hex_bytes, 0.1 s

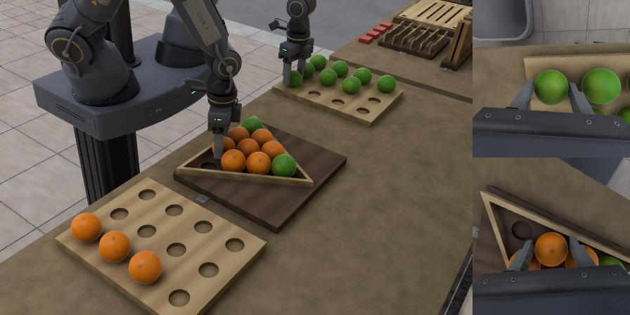R -15 652 955, 0 100 0, 12 0 99, 61. L 199 652 1338, 0 100 0, 69 0 72, 57. Base. Camera 701, 2 58 81, 100 -3 0

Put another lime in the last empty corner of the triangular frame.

8008008008008008005B4800800800800800800859800800800
